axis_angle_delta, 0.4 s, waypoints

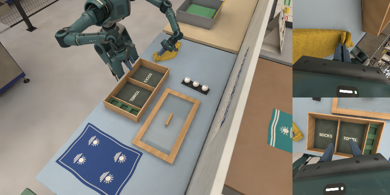R 436 -422 250, 39 15 -91, 35 -94 0, 50. L 436 -18 38, -49 -46 -74, -55 -50 67, 4. Base. Camera 921 -1100 1009, -30 53 -80, 88 48 -2

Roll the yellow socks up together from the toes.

right position: 0.0 0.0 0.0
left position: 0.3 0.2 -0.7; rotation: -0.78 0.63 0.00 3.2; gripper: 2.0
